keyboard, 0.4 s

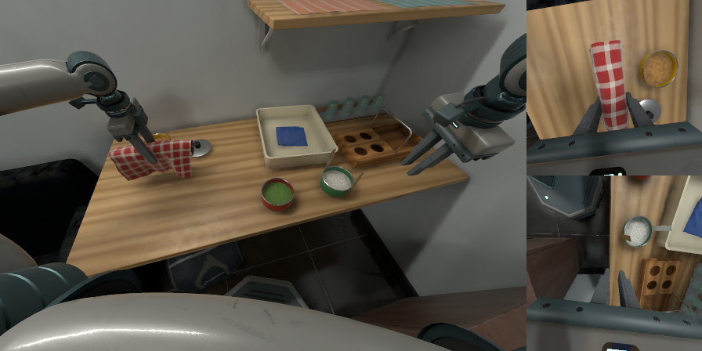R 381 342 295, 7 99 15, -14 -14 98, 20. L -375 424 428, -2 100 8, -22 -8 97, 52. Base. Head 8 52. Camera 547, 0 79 61, 100 0 0

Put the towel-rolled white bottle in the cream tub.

L> d90 w24 i4 e1 j1 x23
